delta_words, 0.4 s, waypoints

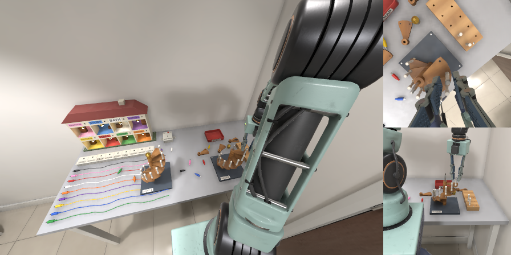R 287 520 422, 0 100 0, 97 0 -26, 23. Base. Camera 730, 0 67 74, 100 0 0

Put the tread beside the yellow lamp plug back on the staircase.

R left 1 up 14 tipaway 0 open 1 B500500500
